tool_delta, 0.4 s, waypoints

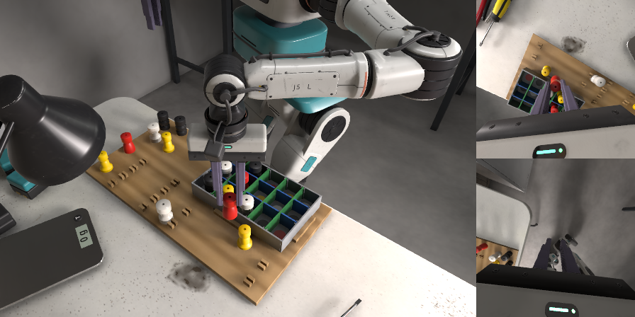R -265 459 1111, 0 100 0, 46 0 89, 24. L -21 537 462, 0 100 -1, -100 0 3, 26. Base. Camera 669, -1 68 73, 100 1 0

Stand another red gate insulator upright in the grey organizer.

R500500500 L505402494500500487474 B500500500
